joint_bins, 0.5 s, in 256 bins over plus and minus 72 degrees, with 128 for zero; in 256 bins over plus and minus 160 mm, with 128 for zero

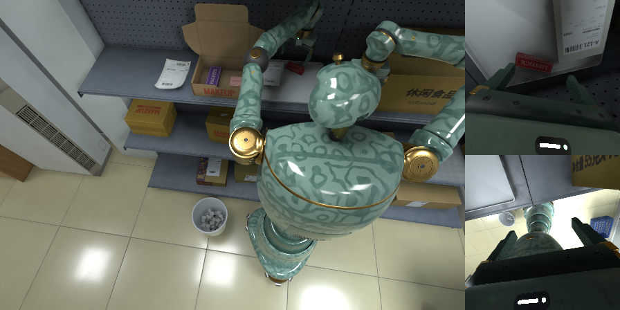R joints 135 36 -96 118 -89 110 -135, 330 -119 1251, 0 0 -100, 0 -100 0, 110. L joints 107 6 -89 49 -134 129 151, 588 90 1174, 3 11 -99, 44 89 11, 104. Torso joints 386. Base. Camera -347 194 1932, 47 11 -87, 14 -99 -5

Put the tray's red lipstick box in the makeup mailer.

128 128 128 128 128 128 128 255 125 131 135 132 133 125 126 240 128 128 128 128
